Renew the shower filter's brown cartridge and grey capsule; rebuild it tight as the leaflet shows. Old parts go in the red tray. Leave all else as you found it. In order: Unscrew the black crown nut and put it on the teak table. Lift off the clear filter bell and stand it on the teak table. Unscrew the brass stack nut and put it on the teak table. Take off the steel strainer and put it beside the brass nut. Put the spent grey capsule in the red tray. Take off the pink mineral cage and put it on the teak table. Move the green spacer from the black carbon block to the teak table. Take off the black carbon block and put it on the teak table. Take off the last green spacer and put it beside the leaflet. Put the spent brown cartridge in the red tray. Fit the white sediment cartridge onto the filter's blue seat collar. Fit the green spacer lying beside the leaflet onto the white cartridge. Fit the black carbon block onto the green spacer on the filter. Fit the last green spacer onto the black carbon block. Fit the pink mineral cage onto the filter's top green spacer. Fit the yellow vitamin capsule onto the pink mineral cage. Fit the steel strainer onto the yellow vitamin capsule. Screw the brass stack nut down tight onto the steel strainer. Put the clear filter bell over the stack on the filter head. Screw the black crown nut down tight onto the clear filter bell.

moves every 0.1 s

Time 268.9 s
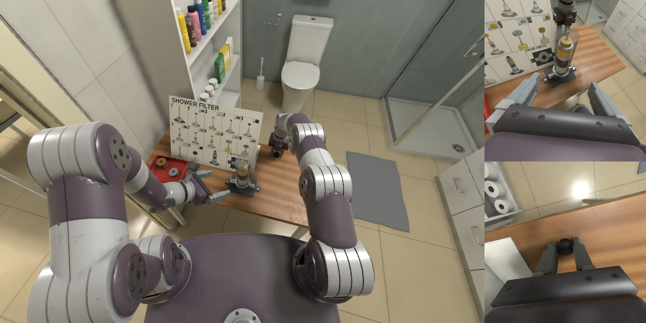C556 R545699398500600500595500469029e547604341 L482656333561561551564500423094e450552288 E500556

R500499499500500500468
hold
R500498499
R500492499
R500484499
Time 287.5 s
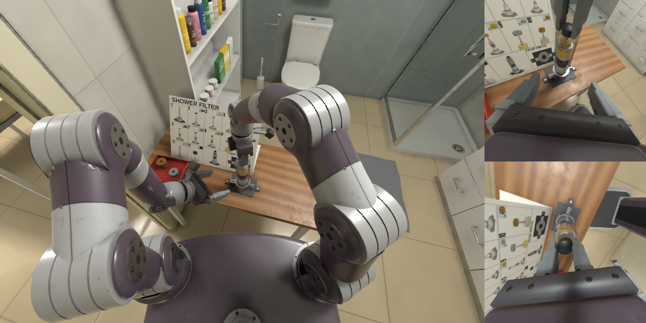C556 R502648354500600499523499403029e528551305 L482655333561561551564500423094e449551293 E500556

R500500500501560501500
R500500499501560501500
R500500499501560500500
R500500499501560500500
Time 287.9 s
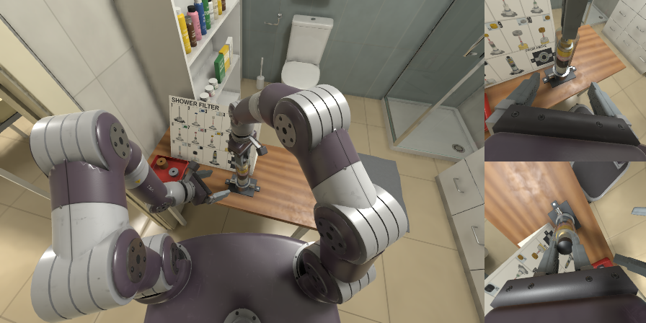C556 R502648354500600499430499428029e528551305 L482655333561561551564500423094e449551293 E500556

R500500499501560500500
R500500499501560500500
R500500499501560499500
R500500499501560499500
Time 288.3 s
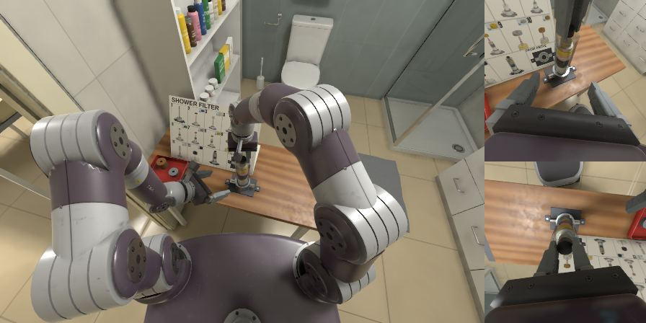C556 R502648354500600500401500510029e528551305 L482655333560561551564500423094e448551293 E500556

R500500499501560500500
R499500499500560500500
R499500499500560500500
R499500499500560500500
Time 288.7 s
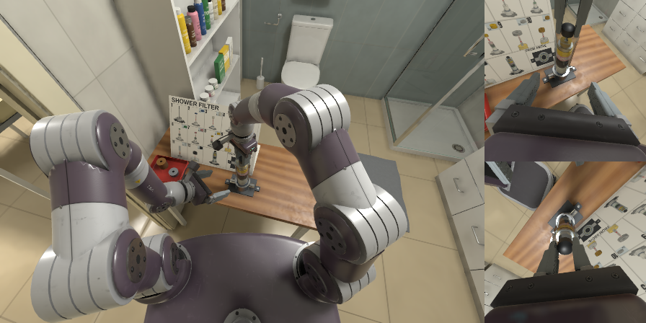C556 R502648354500600500446500584029e528551305 L482655333560561551564500423094e448551293 E500556

R499500499500560500500
R499500499501560500500
R499500499501560500500
R499500499501560500500
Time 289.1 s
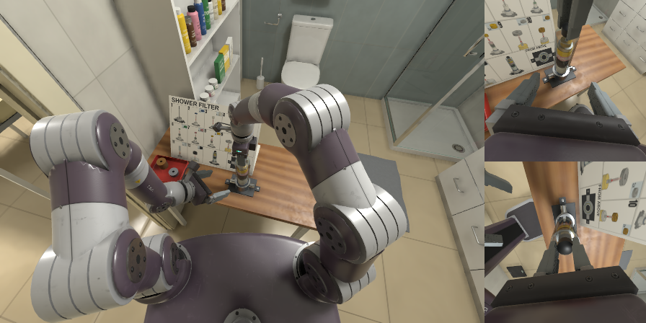C556 R502648354500600499532500595029e528551305 L482655333560561551564500423094e448551293 E500556

R499500500501559500500
R499500500501540500500
R499500500501516500500
hold
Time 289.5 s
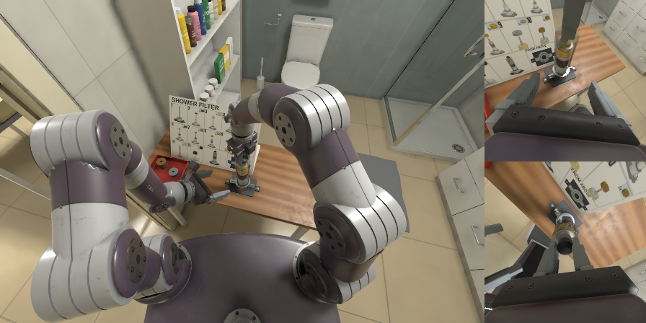C556 R502648354500600499571500570029e528551306 L482655333560561551564500423094e448551293 E500556

hold
R500499499500500500500
hold
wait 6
R500499499500500500512
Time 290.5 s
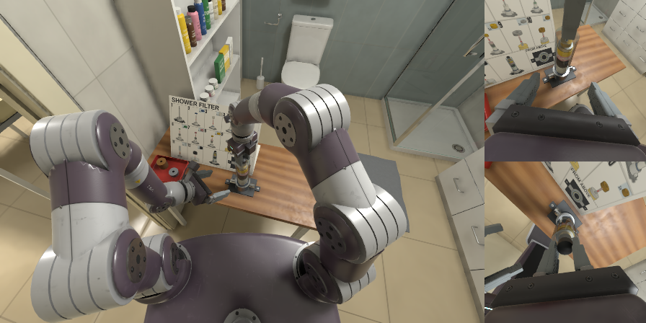C556 R502648354500600499571500570029e528551305 L482655333561561551564500423094e449551293 E500556

hold
hold
hold
R501499499501497500500
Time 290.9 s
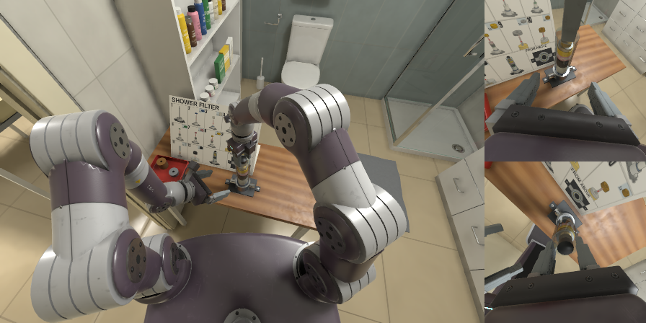C556 R502648354500600499571500570041e528551305 L482655333561561551564500423094e449551293 E500556

R501500499501477500500
R500500499500454500500
R500500500500443500500
R500499500500440500500
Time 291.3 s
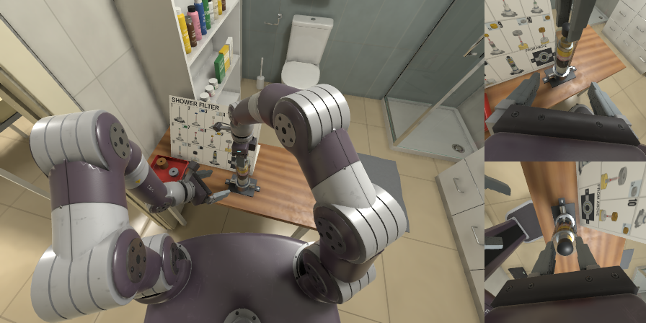C556 R502648354500600500512500599041e528551305 L482655333561561551564500423094e449551293 E500556

R500499499500440500500
R500499499500440500500
R501499499500440500500
R501499499499440500500
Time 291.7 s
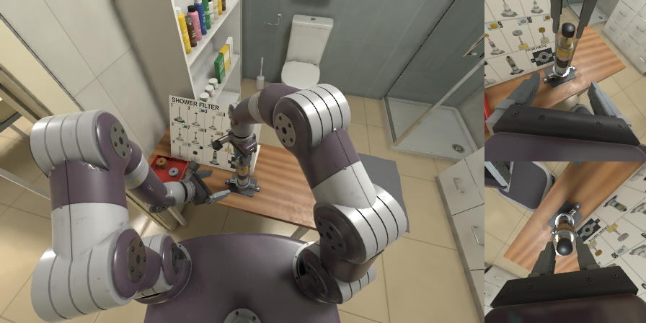C556 R502648354500600500430500571041e528551305 L482655333561561551564500423094e449551293 E500556

R501499499499440500500
R501499499500440500500
R500499499500440500500
R500500498500440499500
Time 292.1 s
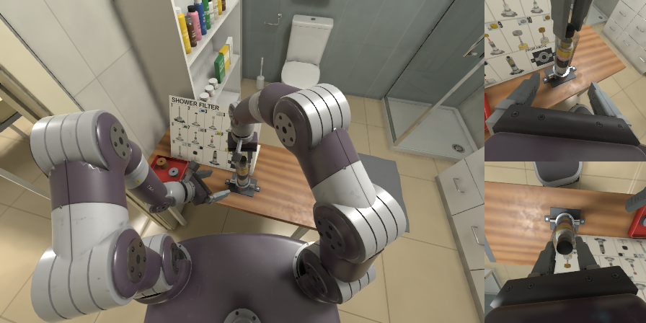C556 R502648354500600500401500490041e528551305 L482655333561561551564500423094e449551293 E500556

R500500498500440499500
R501499499500440500500
R501499499500441500500
R501499499500440500500
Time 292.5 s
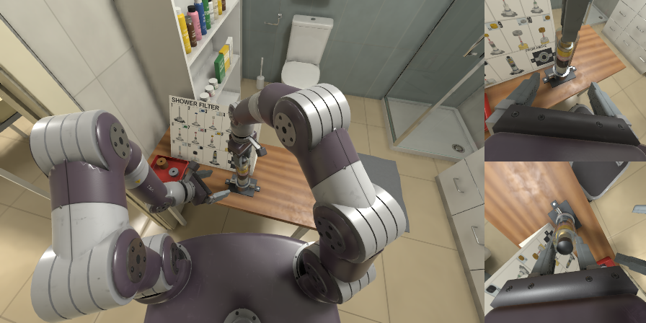C556 R502648354500600500446500416041e528551305 L482655333561561551564500423094e449551293 E500556

R501499499500440500500
R501499499500440499500
R500499499500440499500
R500499499500440500500
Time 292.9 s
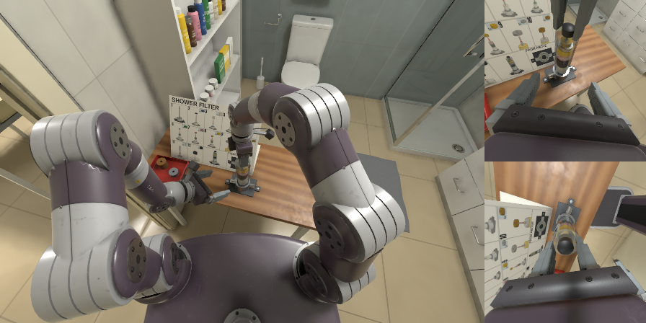C556 R502648354500600500532500405041e528551305 L482655333561561551564500423094e449551293 E500556

R501499499500440500500
R501499499500443500460
R500499499500462500500
hold
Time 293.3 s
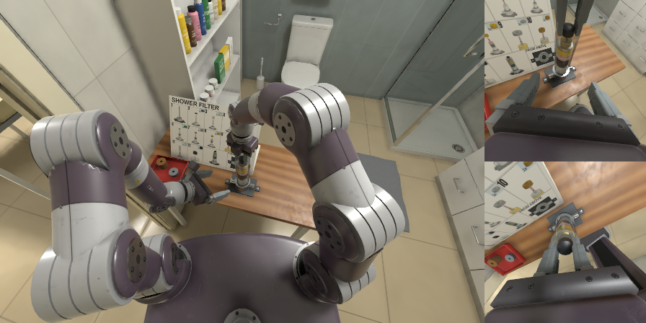C556 R502648354500600500584500446029e528551306 L482655333561561551564500423094e449551293 E500556

hold
R500500500500503500500
R500500500501523500500
R500500500501546500500
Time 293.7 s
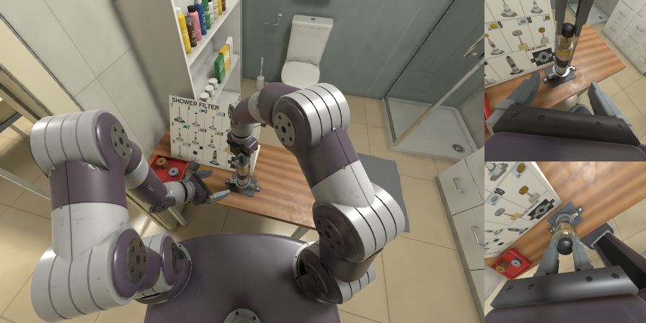C556 R502648354500600500569500428029e528551306 L482655333561561551564500423094e449551293 E500556

R500500500501557501500
R500500500501560501500
R500500500501561501500
R500500499501561501500
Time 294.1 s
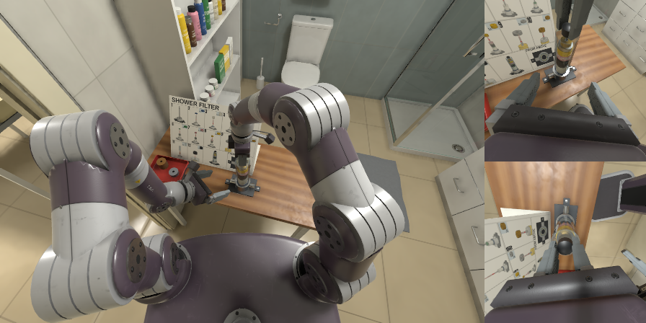C556 R502648354500600499499499400029e528551306 L482655333561561551564500423094e449551293 E500556

R500500499501560500500
R500500499501559500500
R500500499501560500500
R500500499501560500500
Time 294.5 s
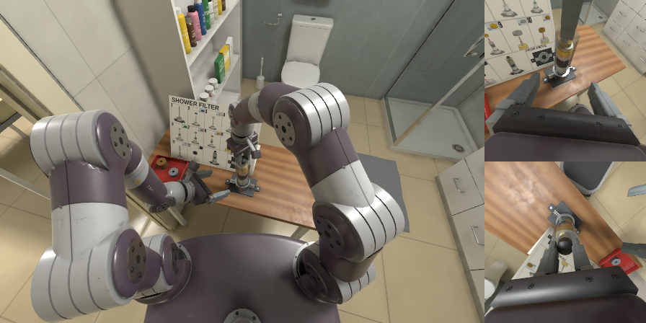C556 R502648354500600499415500448029e528551306 L482655333561561551564500423094e449551293 E500556

R500500499501560500500
R500500499501560500500
R500500499501560500500
R500500499501560500500
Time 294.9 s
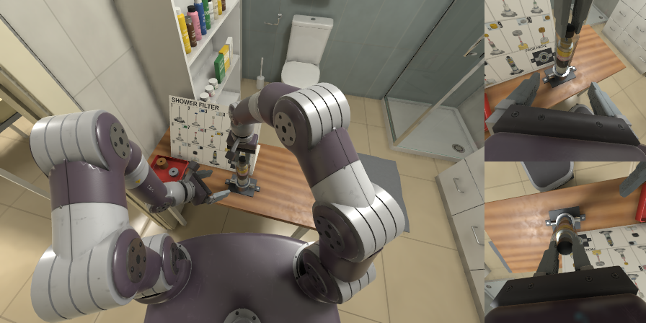C556 R502648354500600500403500523029e528551306 L482655333561561551564500423094e449551293 E500556

R500500499500560500500
R499500499500560500500
R499500499501560500500
R499500499501560500500
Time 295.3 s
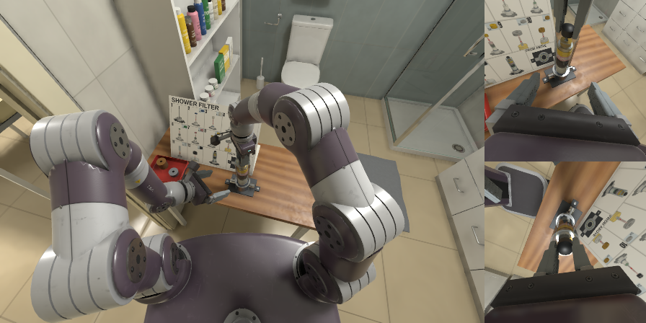C556 R502648354500600500468500595029e527551306 L482655333560561551564500423094e448551293 E500556

R499500499501560500500
R499500499501560501500
R499500499501560501500
R499500500501558500500
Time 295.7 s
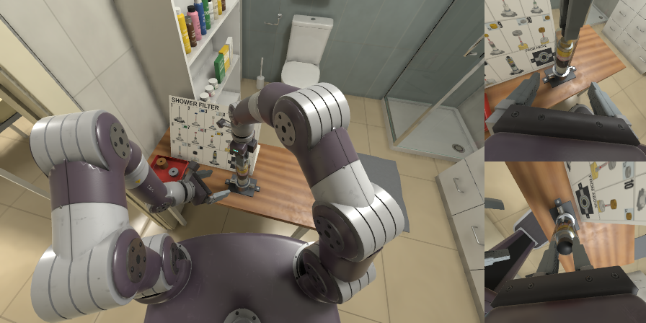C556 R502648354500600499554501584029e528551306 L482655333560561551564500423094e449551293 E500556

R499500500501537500500
R499500500501514500500
hold
hold
R500499499500500500500
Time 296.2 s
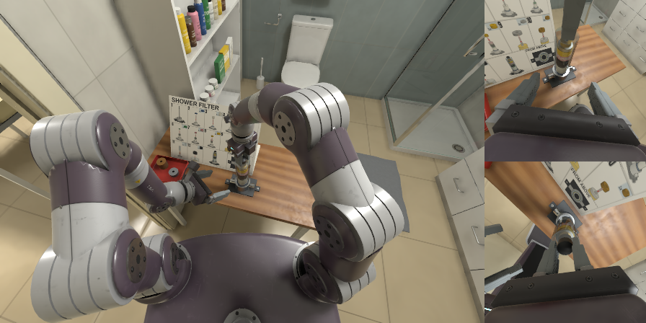C556 R502648354500600499571500570029e527551306 L482655333560561551564500423094e448551293 E500556

hold
hold
hold
R500499499500500500512
hold
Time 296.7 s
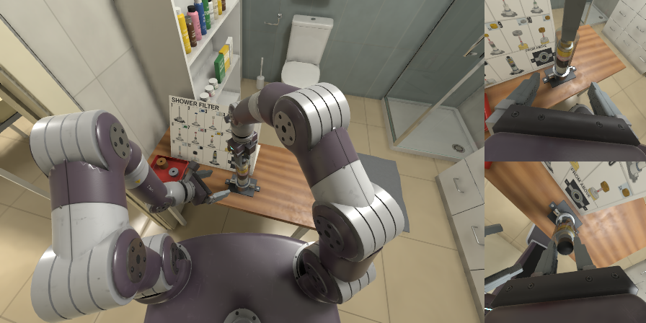C556 R502648354500600499572501570041e528551306 L482655333561561551564500423094e449551293 E500556

hold
hold
R501499499500499500500
R500500499501482500500
R500500500501458500500
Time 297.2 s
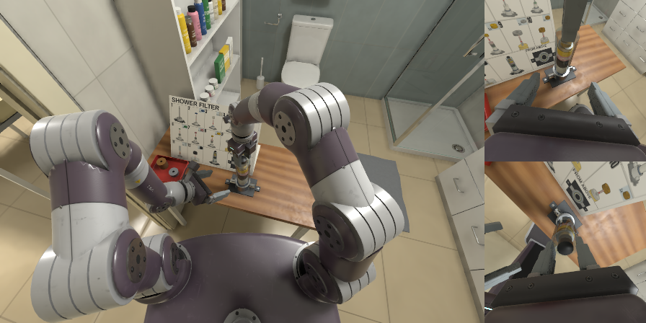C556 R502648354500600500564500577041e528551306 L482655333561561551564500423094e449551293 E500556

R500499499500443500500
R500499499500440500500
R501499499500440500500
R501499499500440500500
